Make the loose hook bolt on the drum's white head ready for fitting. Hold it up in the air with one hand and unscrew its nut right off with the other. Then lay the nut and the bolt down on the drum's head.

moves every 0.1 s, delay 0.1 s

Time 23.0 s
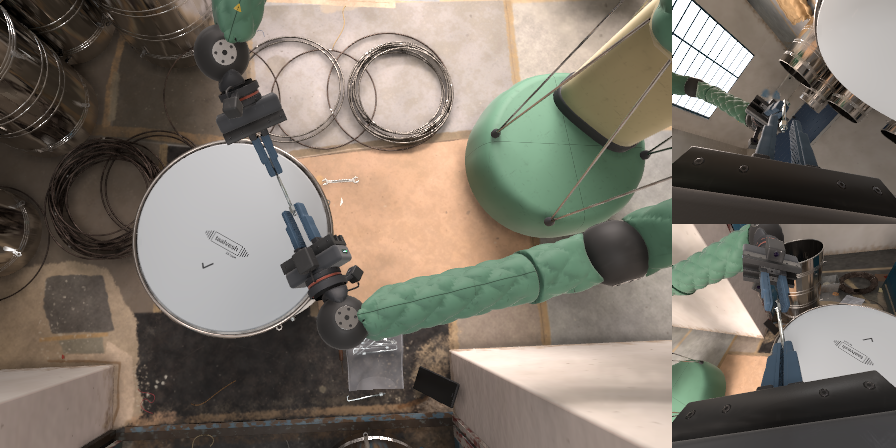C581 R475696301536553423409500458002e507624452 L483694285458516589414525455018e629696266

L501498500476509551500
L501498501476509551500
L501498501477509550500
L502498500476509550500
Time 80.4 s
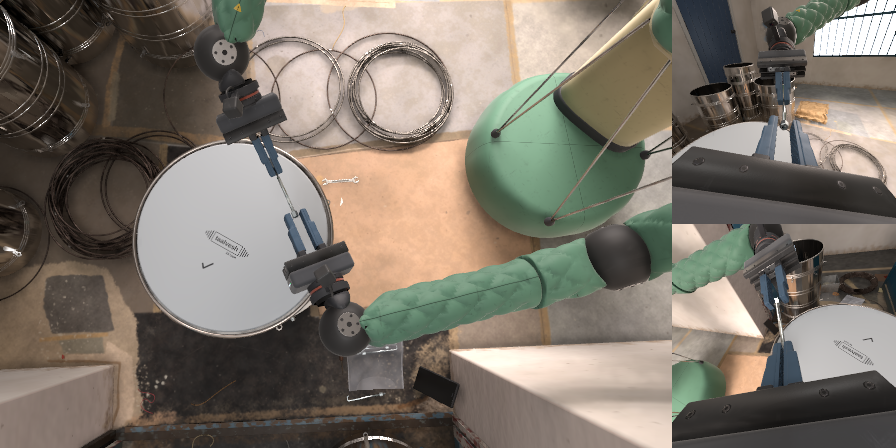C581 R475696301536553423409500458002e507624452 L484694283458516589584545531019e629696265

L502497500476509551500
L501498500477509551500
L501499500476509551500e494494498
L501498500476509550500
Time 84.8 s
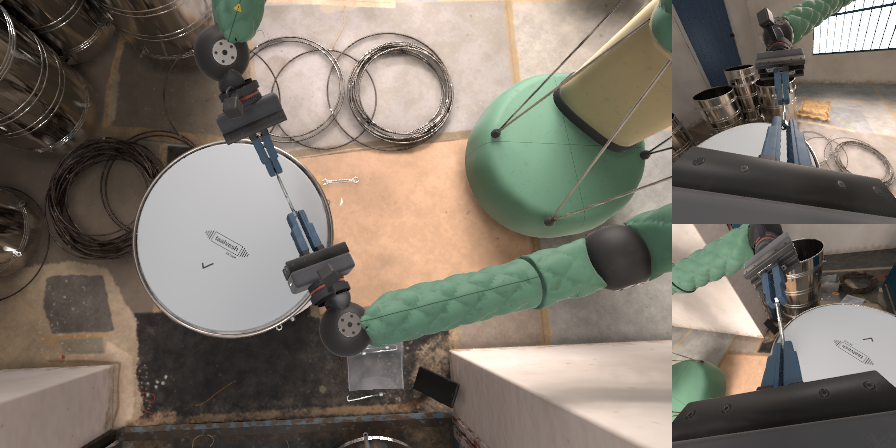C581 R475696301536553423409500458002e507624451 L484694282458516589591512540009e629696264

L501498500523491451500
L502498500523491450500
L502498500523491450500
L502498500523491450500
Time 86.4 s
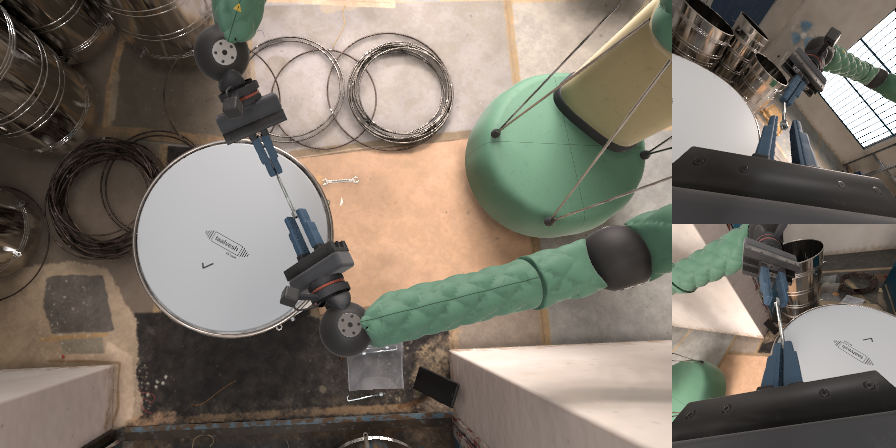C581 R475696301536553423409500458002e507624451 L484694283458516589583467545018e630696265

L501498500477509550500
L501498500476509550500
L502498500476509550500e495494497
L502498500477509550500
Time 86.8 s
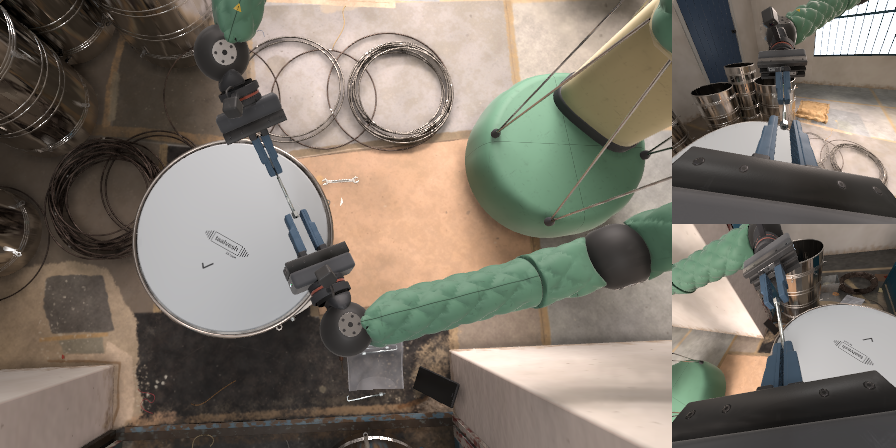C581 R475696301536553423409500458002e507624451 L484694283458517589583546531018e630696265

L501498500477510551500
L501498501476510551500
L501498500477509550500
L502498500477509550500
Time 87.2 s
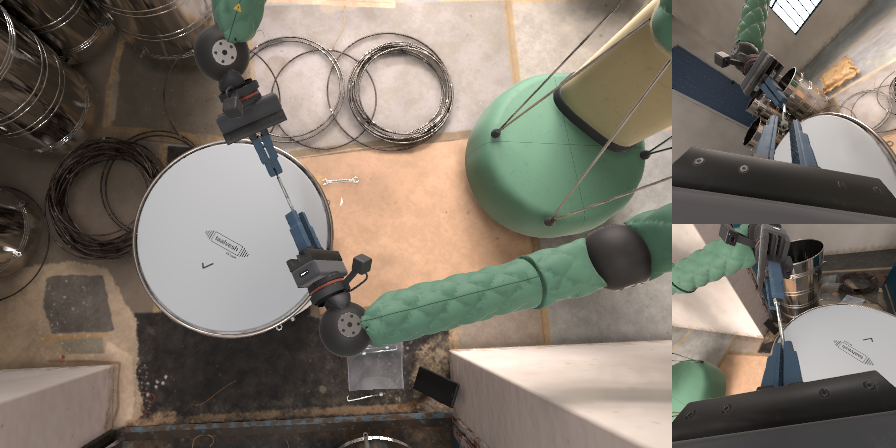C581 R475696302536553423409500458002e507624451 L484694282458516589528596496018e629696265

L501498500477509550500
L501498500476509550500
L501498500476509550500e495495497
L502498500477509550500
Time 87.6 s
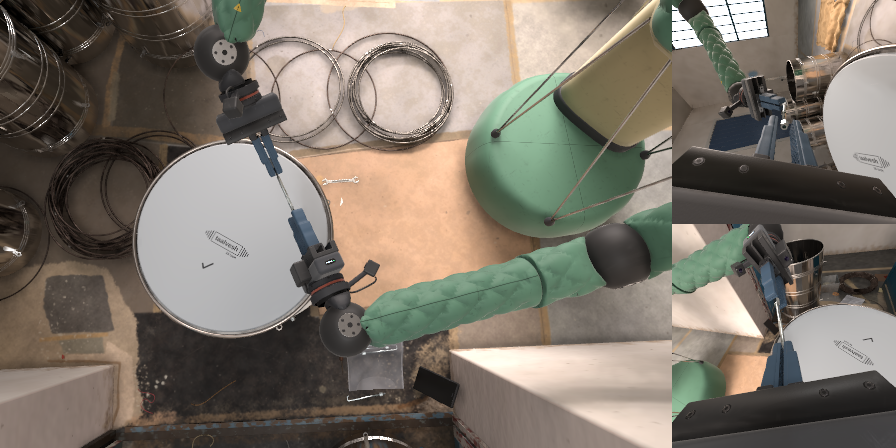C581 R475696301536553423409500458002e507624451 L484694283458517589456582464018e629696265

L502498500477509551500
L501498501477509551500
L501498500476509550500
L501498500476509549500
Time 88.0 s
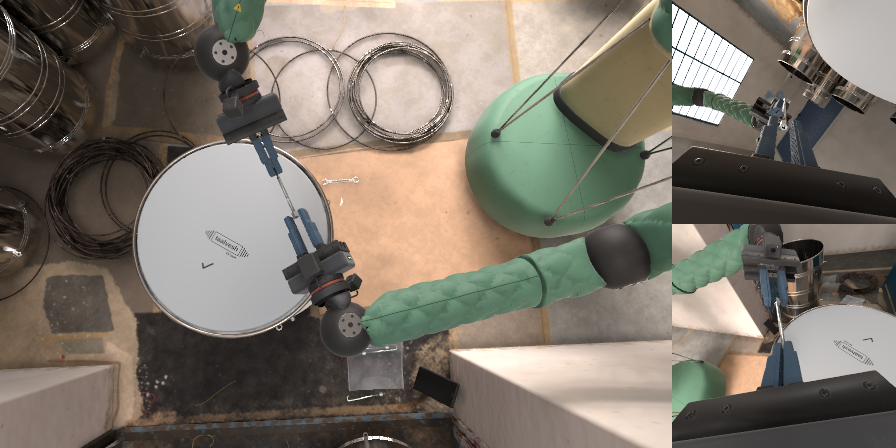C581 R475696301536553423409500458002e507624452 L484694283458516589414524455018e629696265

L501498500477509550500
L501498500477509551500
L502498500476509551500e496494497
L502498500477509549500
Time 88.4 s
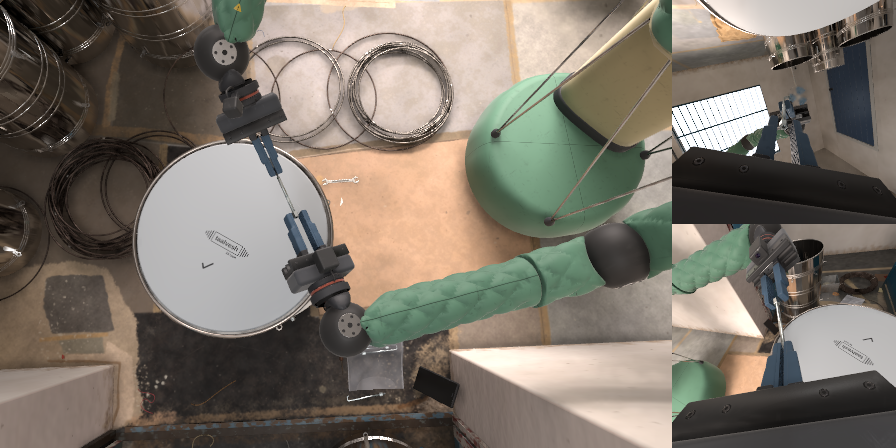C581 R475696301536553423409500458002e507624451 L484694283458516589426437477018e629696265

L502498500477509549500
L501498501477509551500
L501498500479508546488
hold
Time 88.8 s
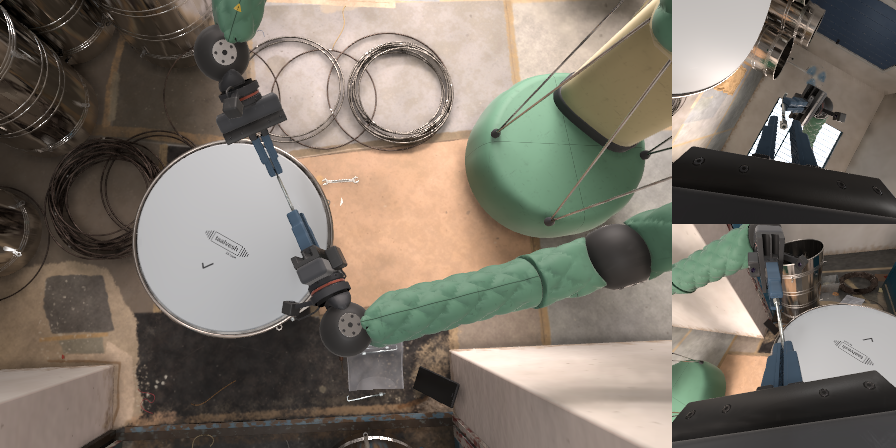C581 R475696301536553423409500458002e507624451 L484694282458516589487402512018e629696265

L501498500501499498500
L501498500512495474500
L501498500519493458500
L501498500522491452500e495494497
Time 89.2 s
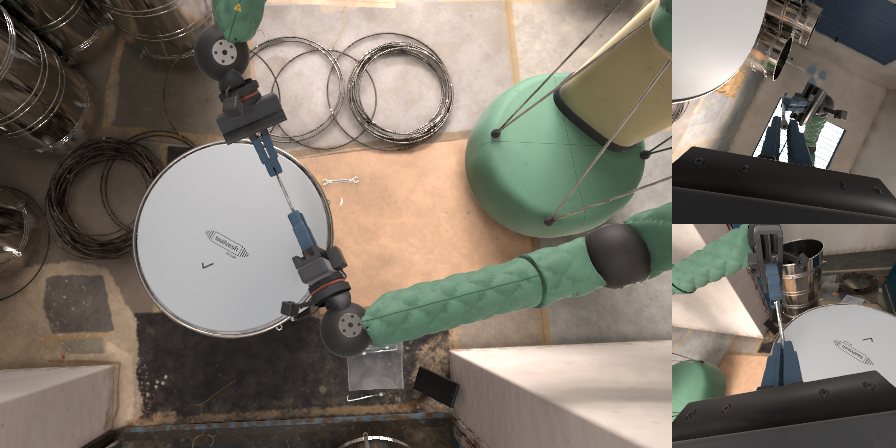C581 R475696301536553423409500458002e507624452 L484694282458516589459409498011e629696265

L502498500524490449500
L502498500524491449500
L501498501523491451500
L501498501523491451500
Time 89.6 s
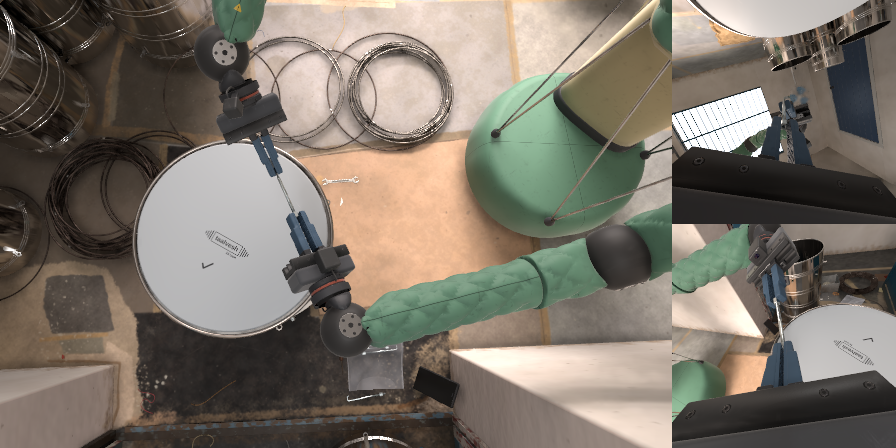C581 R475696301536553423409500458002e507624451 L484694282458516589415458468011e630696265

L502498500524491450500
L502498500524491450500
L501498500523491450500e494494497
L501498500524491450500
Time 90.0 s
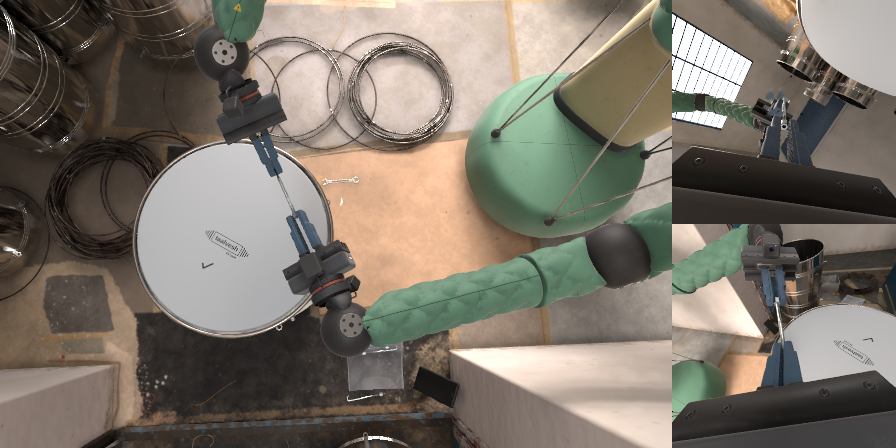C581 R475696302536553423409500458002e507624452 L484694282458517589424547455011e630696265

L501498500523491451500
L502498501523491451500
L502498501524491451500
L501498500524491450500e494493498
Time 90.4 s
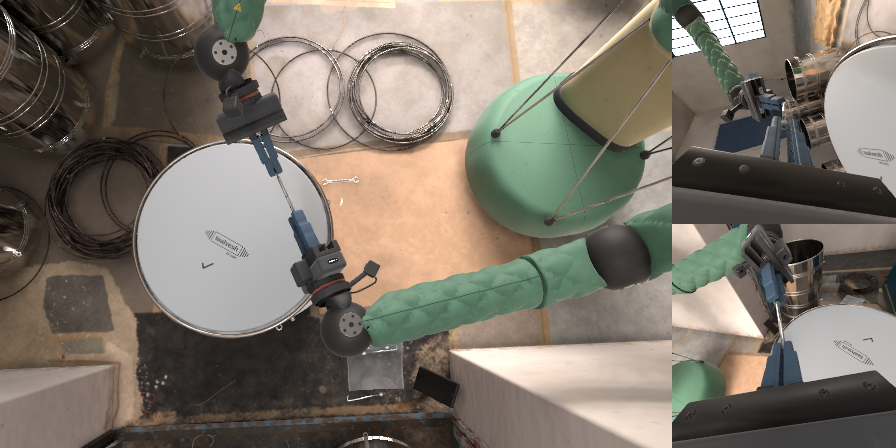C581 R475696302536553423409500457002e507624452 L484694282458516589486596475011e630696265

L501498500523492451500
L501498500524491450500
L502498500524490450500
L502498500524491449500
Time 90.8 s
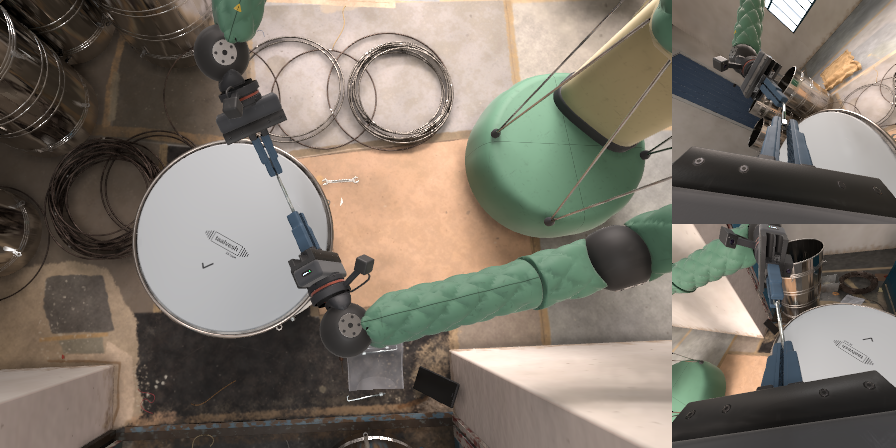C581 R475696302536553423409500458002e507624452 L484694282458516589549587507011e630696265

L501498500524491450500
L501498500523491451500e495494498
L501498501523491450500
L502498500523491451500
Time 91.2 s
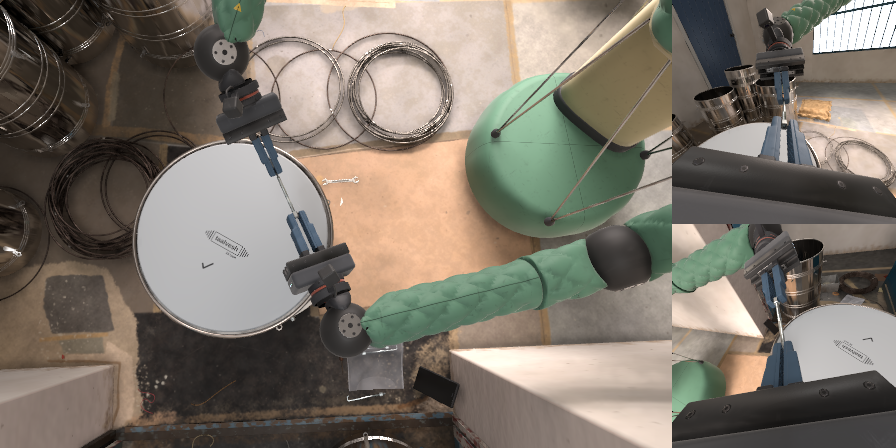C581 R475696301536553423409500458002e507624452 L484694282458516589591515540011e630696264

L502498501524491449500
L501498500523491450500
L501498500523491450500
L501498500523491451500e495494498
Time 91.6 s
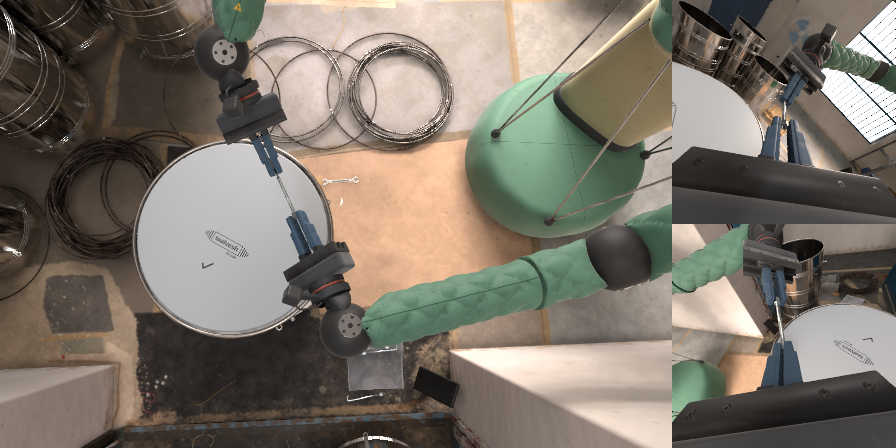C581 R475696302536553423409500458002e507624452 L484694282458516589565437542011e629696265

L502498500522491453500
L502498500513495471500
L501498501505498489500
L501498501
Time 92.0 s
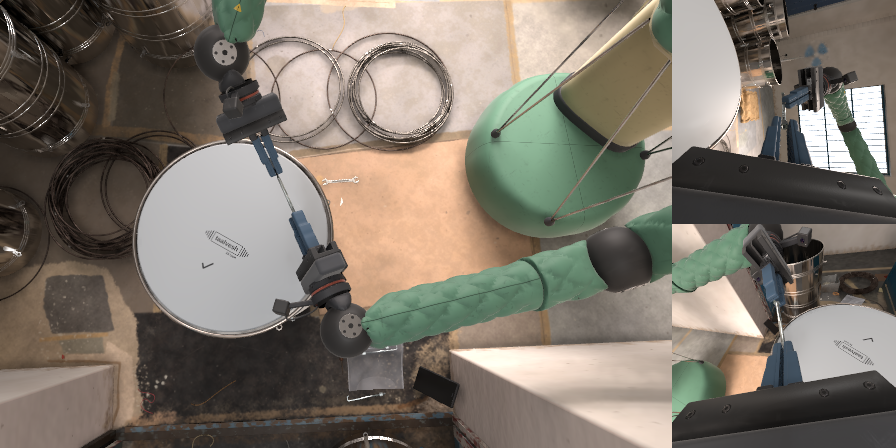C581 R475696302536553423409500458002e507624452 L484694282458516589527408529011e630696264

hold
L501498500500500501510
L501498500498501505508
L502498500494502513500
L502498500487505528500
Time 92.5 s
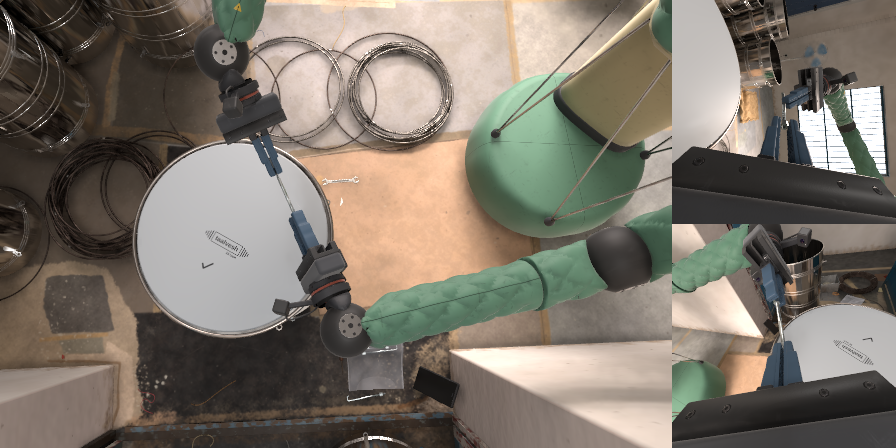C581 R475696301536553423409500458002e507624452 L484694282458516589532411531021e630696264

L501498500481508542500
L501498501477509549500
L501498500476509550500
L501498500477509550500
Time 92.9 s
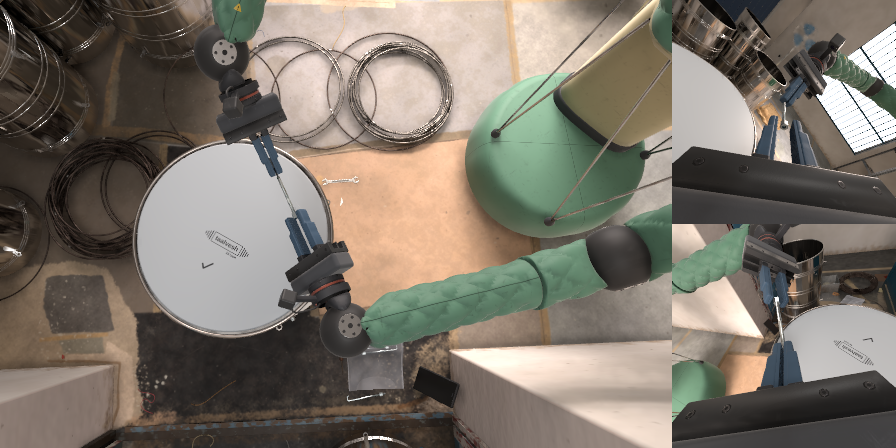C581 R475696301536553423409500458002e507624452 L484694282458517589579457545019e630696265

L501498500477509550500
L502498500477509550500e495494498
L502498500477509550500
L501498500477509550500
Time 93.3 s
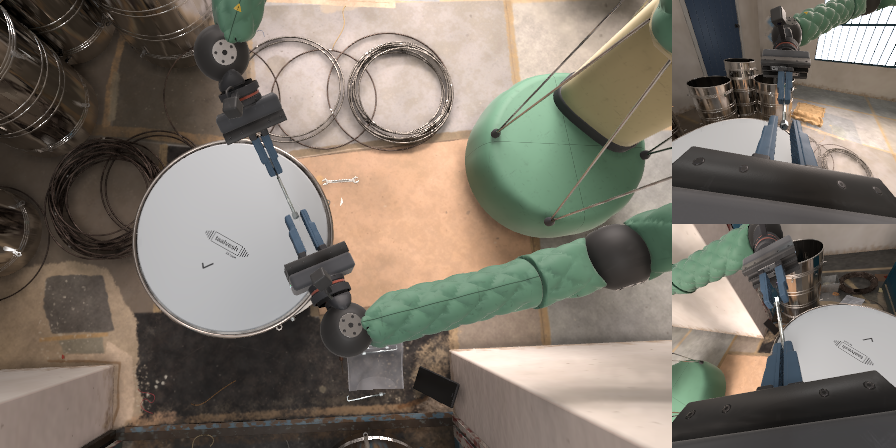C581 R475696301536553423409500458002e507624451 L484694282458516589586537534019e630696264

L501498501476509550500
L501498500476509550500
L502498500476510551500
L502498500477510550500
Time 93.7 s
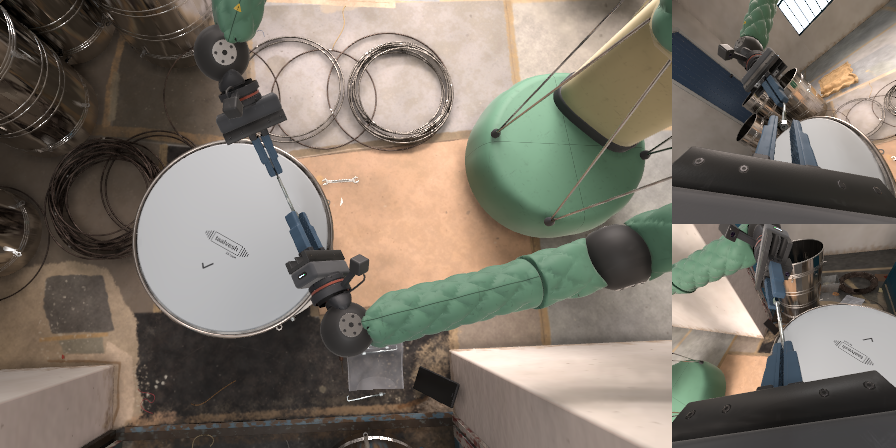C581 R475696301536553423409500458002e507624451 L484694282458516589545589505019e630696265

L501498500477509550500
L501498500477509550500e495495497
L501498500476509551500
L501498500476509551500
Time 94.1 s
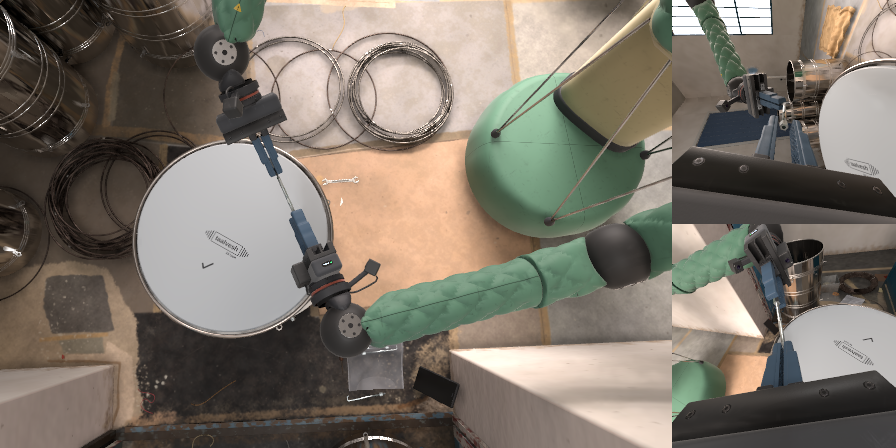C581 R475696302536553423409500458002e507624452 L484694282458516589463587467019e630696264

L501498501477509549500
L502498500477509549500
L502498500476509550500
L501498500477509550500
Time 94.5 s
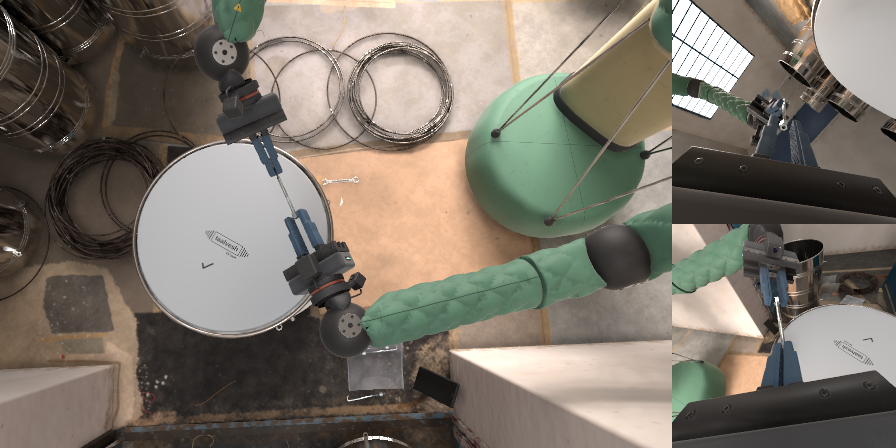C581 R475696301536553423409500458002e507624452 L484694282458516589414525455019e630696265

L501498500477509551500
L501498500476509551500
L502498500476509551500e495494497
L502498500477509550500
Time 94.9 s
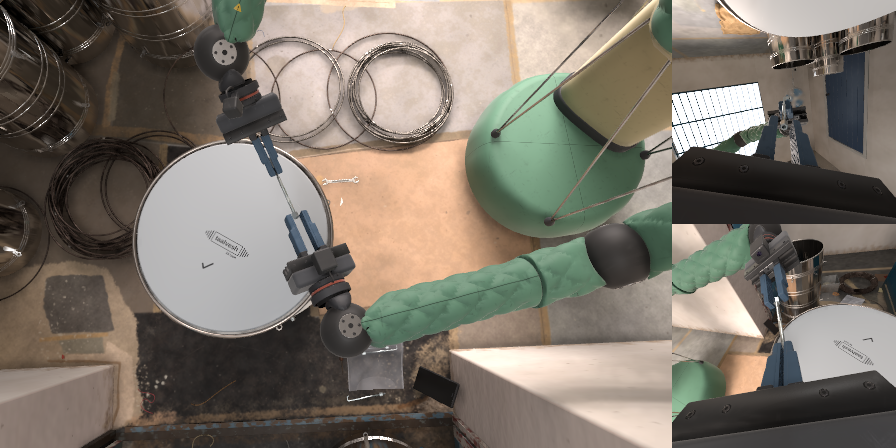C581 R475696301536553423409500458002e507624452 L484694282458516589421445473019e629696265

L501498500477509549500
L501498501477509549500
L501498500479508545488
hold
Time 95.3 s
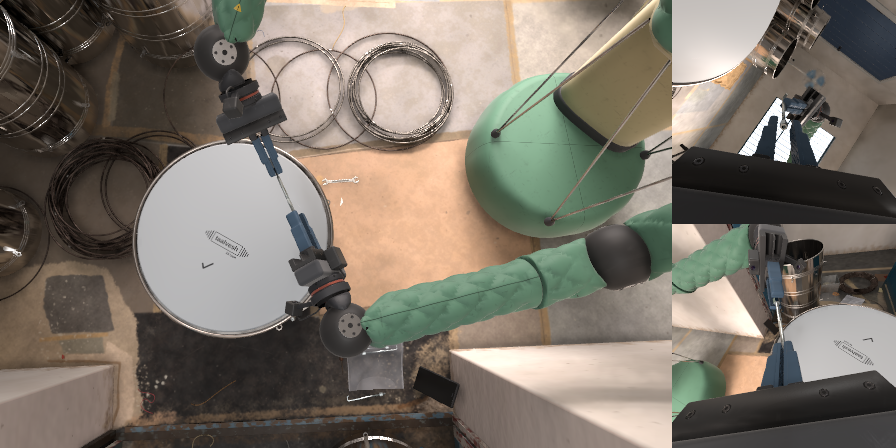C581 R475696301536553423409500458002e507624452 L484694282458516589478403508019e629696265

L501498500501500499500
L502498500512495474500
L502498500519492458500
L501498500522491452500e495494498
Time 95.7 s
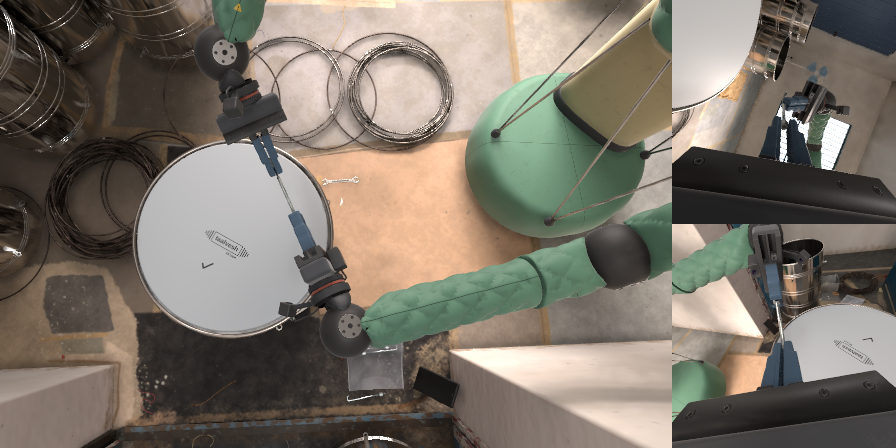C581 R475696301536553423409500458002e507624451 L484694282458517589467406502009e630696265

L501498500524491450500
L502498500524491450500
L502498500524491450500
L501498500523491450500
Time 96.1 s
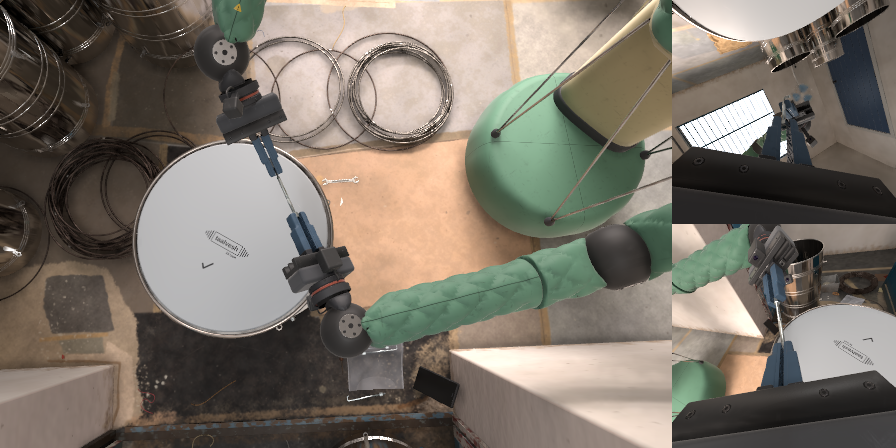C581 R475696301536553423409500458002e507624451 L484694282458516589415457468009e630696265

L501498500524491449500e494493497
L501498500524491450500
L502498500523491450500
L502498500523491449500
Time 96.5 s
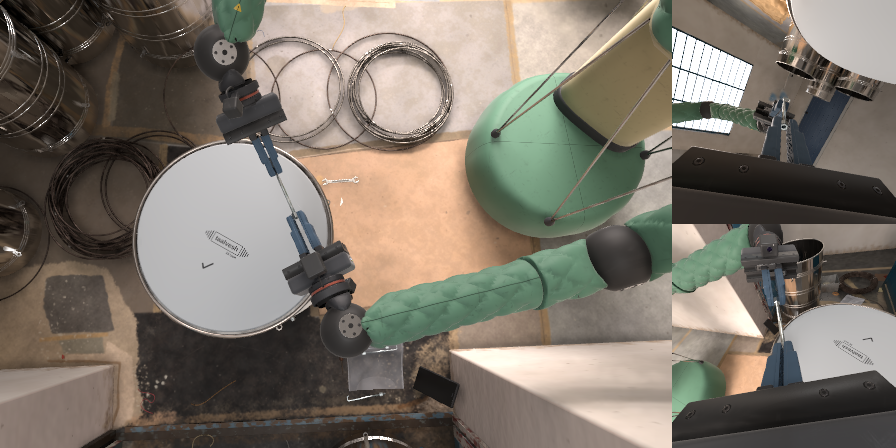C581 R475696301536553423409500458002e507624452 L484694282458516589419538455009e630696265

L501498501524491450500
L501498500524491451500
L502498500524491450500
L502498500523491451500e495494497
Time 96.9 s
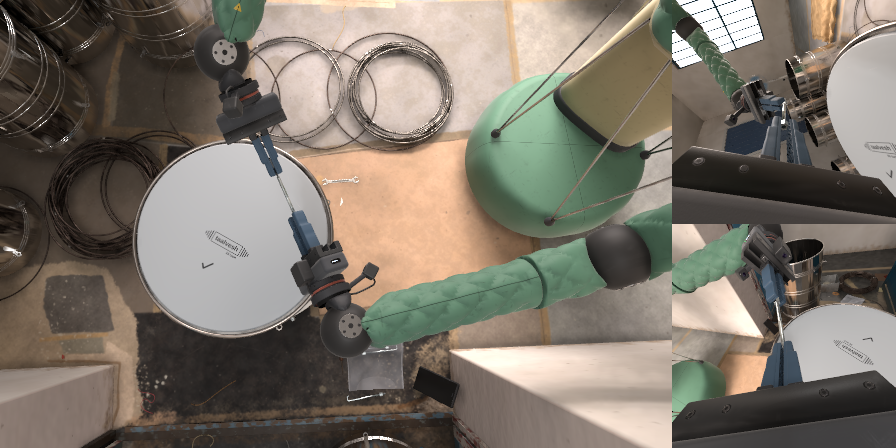C581 R475696301536553423409500458002e507624452 L484694282458516589476593472009e629696265

L501498500523491449500
L501497500523491450500
L502498501524491450500
L502498501524491450500
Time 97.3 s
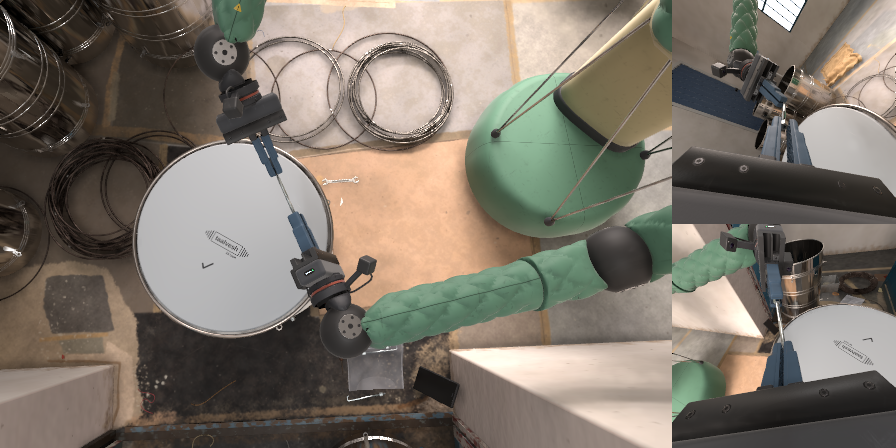C581 R475696301536553423409500458002e507624452 L484694282458517589549587507009e630696264

L501498500523491450500
L501498500523491450500
L501498500524491450500e495495498
L502498500524490450500
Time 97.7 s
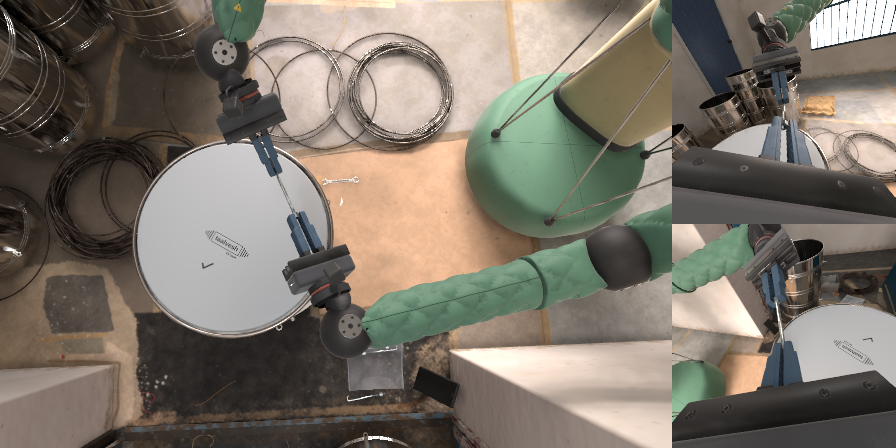C581 R475696302536553423409500458002e507624452 L484694282458517589588533534009e629696265

L502498500523491451500
L501498500523491450500
L501498500523491449500
L502498500523491450500
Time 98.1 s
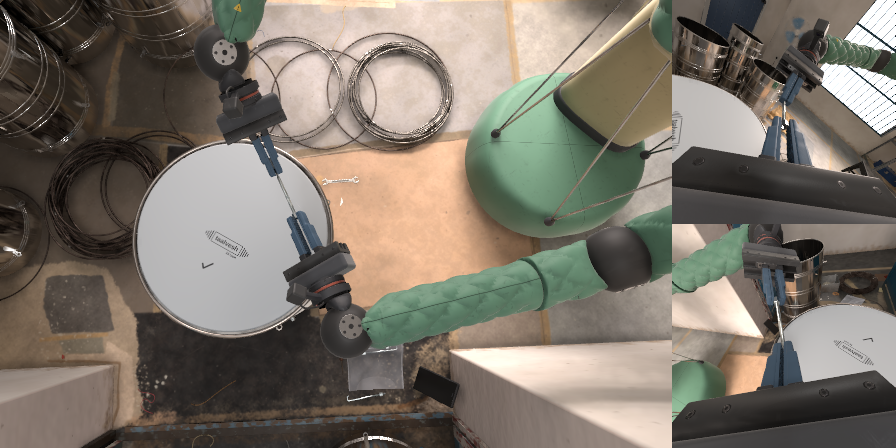C581 R475696301536553423409500458002e507624452 L484694282458516589571445544009e630696264

L502498500522491453500
L501498500514494470500
L501498500505498490500
hold
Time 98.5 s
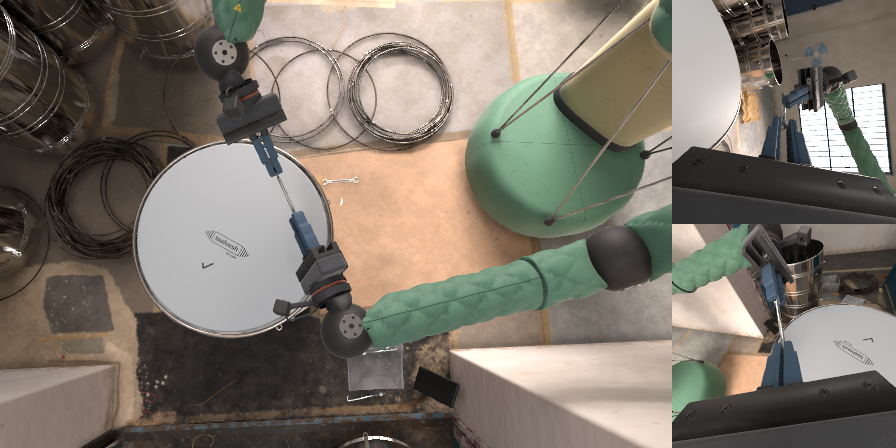C581 R475696301536553423409500458002e507624452 L484694282458517589527409530009e630696264

hold
L502498500497501506509
L502498500494503513500
L501498500487505528500e494493497
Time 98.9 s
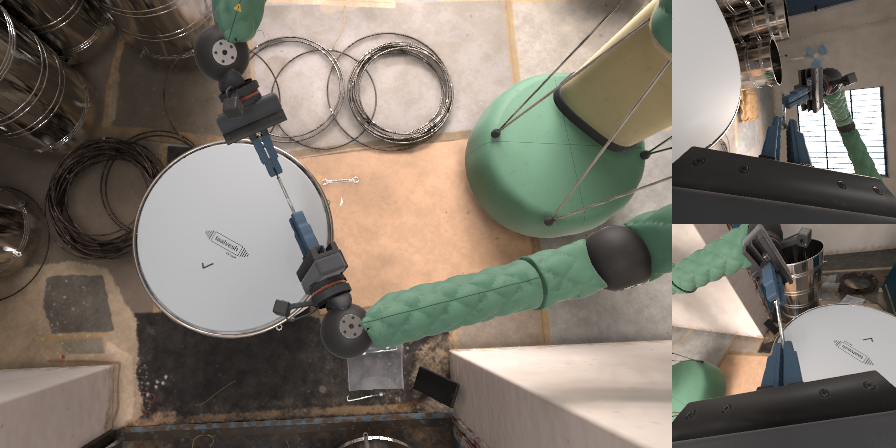C581 R475696301536553423409500458002e507624452 L484694282458517589532411531015e630696265

L501498501480508542500
L502498500477509549500
L501498500477509550500
L501498500477509550500
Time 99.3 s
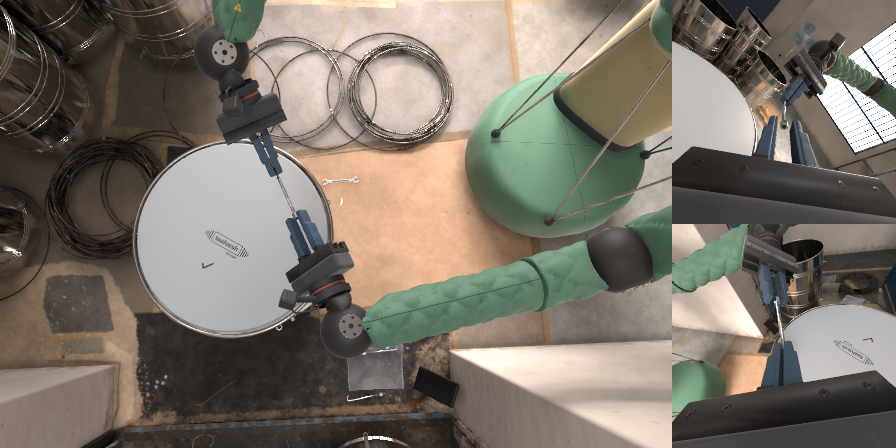C581 R475696301536553423409500458002e507624452 L484694282458517589579457545018e630696264

L501498501477509550500
L502498501477509550500
L501498500477509550500
L501498500476510551500
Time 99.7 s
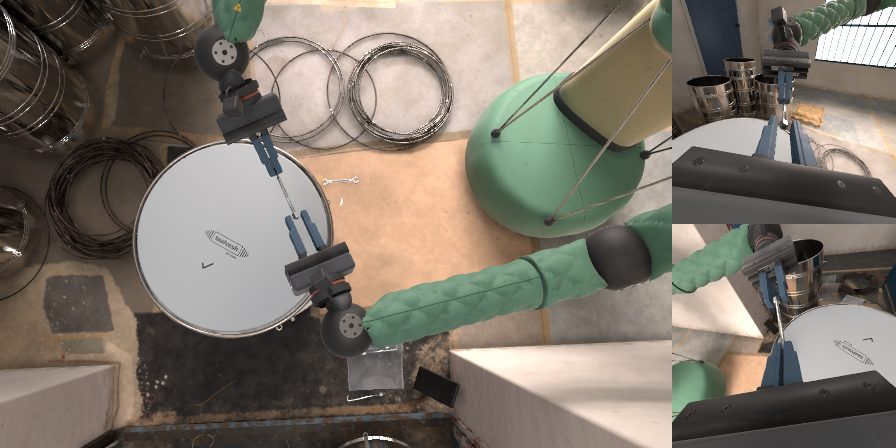C581 R475696301536553423409500458002e507624452 L484694282458516589589527537018e630696265

L501498500476510550500e494493497
L502498500476509550500
L502498499477509550500
L501497500477509551500
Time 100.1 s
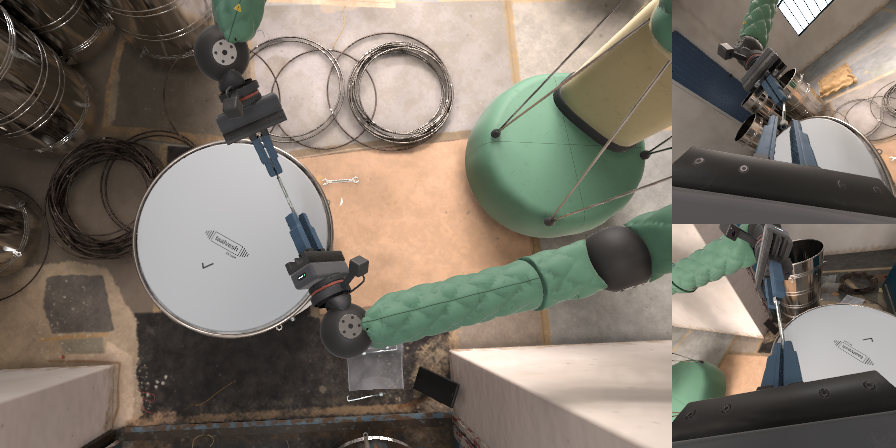C581 R475696301536553423409500458002e507624452 L484694282458517589537593500018e630696264

L501498501477509550500
L501498501476509550500
L501498500476509550500
L501498500477509550500
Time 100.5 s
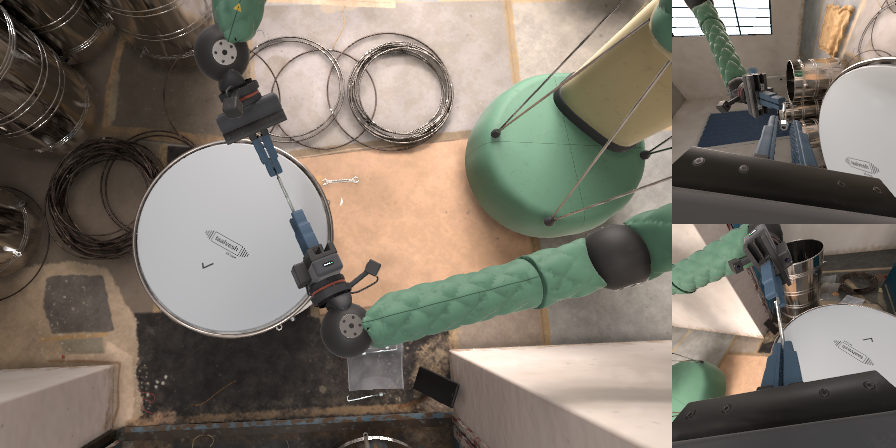C581 R475696302536553423409500458002e507624452 L484693282458516589464587467018e630696265

L502499500476510551500e495493497
L502498500476509550500
L501498499477509550500
L501498501477509550500
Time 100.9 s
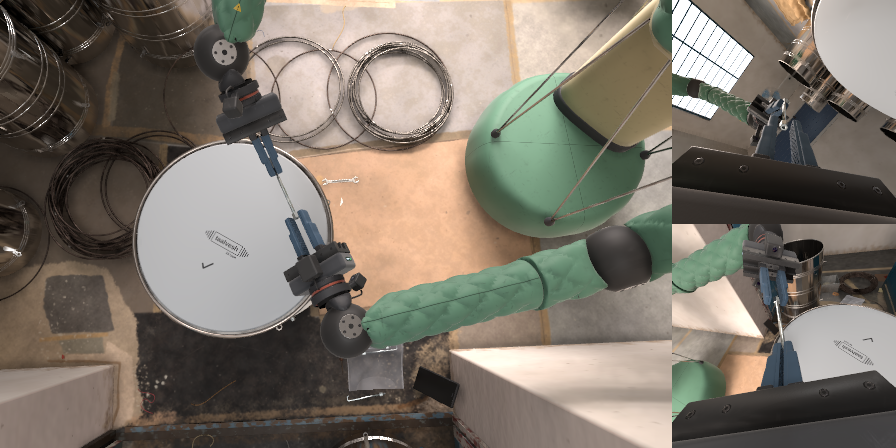C581 R475696301536553423409500458002e507624452 L484694282458517589417534455018e630696264

L501498501476509551500
L502498500476509550500
L502498500476509551500
L501498500476509551500
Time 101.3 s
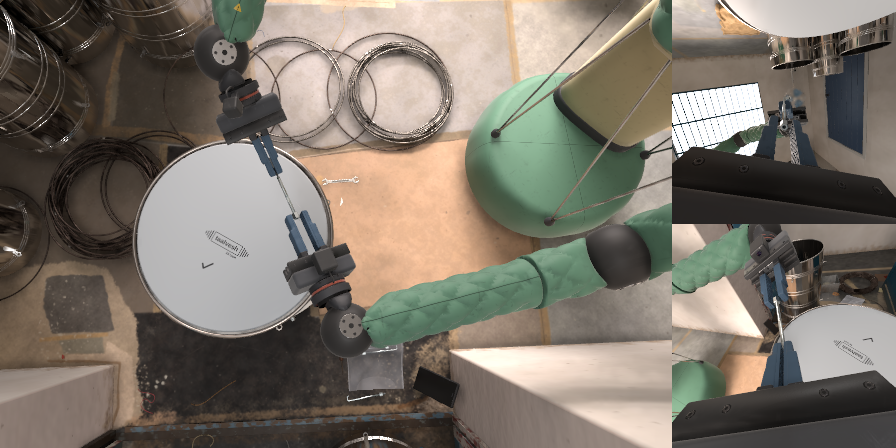C581 R475696302536553423409500458002e507624452 L484694282458517589421446473018e630696265

L501498500477510550500
L501498500477510550500e494493497
L501498500479508546488
hold
